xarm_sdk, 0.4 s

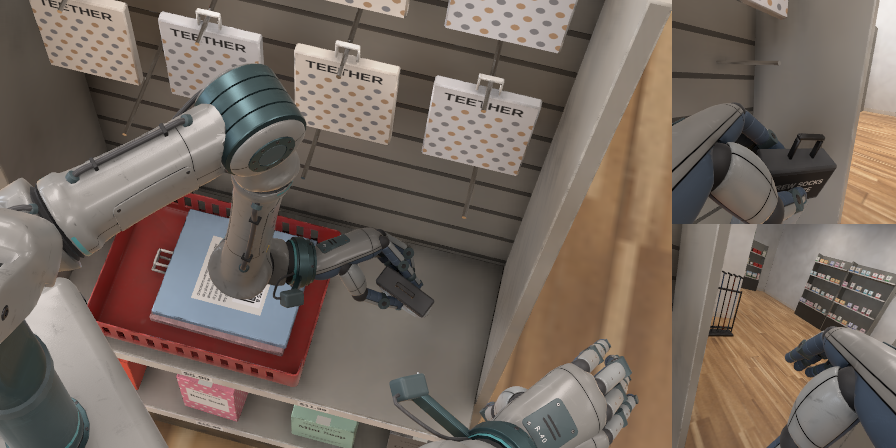R 450 -175 708, 38 31 -87, 93 -15 35, 93, tips 15 -10 122, 21 103 119, 4 105 123, -13 105 119, -28 102 98. L 515 99 310, 42 -67 -60, -90 -23 -38, 20, tips 15 -27 122, 20 -62 123, 4 -61 123, -13 -60 119, -27 -58 108. Camera 88 -342 1664, 26 37 -89, 85 -53 3
right.set_servo_cartesian([449.8, -175.3, 708.4, 158.4, -20.3, 88.8])
right.set_gripper_position(850)
right.move_thumb(14.9, -9.7, 122.0)
right.move_index(21.3, 103.4, 119.1)
right.move_middle(4.0, 105.1, 122.9)
right.move_ring(-12.5, 105.4, 119.5)
right.move_little(-28.3, 101.5, 98.4)
left.set_servo_cartesian([515.2, 98.9, 310.2, -148.1, -44.6, -99.3])
left.set_gripper_position(184)
left.move_thumb(15.3, -26.8, 121.7)
left.move_index(20.4, -62.5, 122.7)
left.move_middle(4.2, -61.4, 123.0)
left.move_ring(-12.7, -60.3, 119.5)
left.move_little(-27.3, -58.3, 107.6)

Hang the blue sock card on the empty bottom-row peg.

right.set_servo_cartesian([449.7, -175.2, 708.5, 158.4, -20.3, 88.8])
left.set_servo_cartesian([541.0, 87.9, 345.3, -156.1, -51.4, -78.7])
left.set_gripper_position(46)
left.move_thumb(11.3, -55.8, 109.7)
left.move_index(19.9, -46.1, 117.7)
left.move_middle(4.7, -51.5, 118.9)
left.move_ring(-11.8, -56.4, 118.2)
left.move_little(-26.3, -57.3, 107.6)
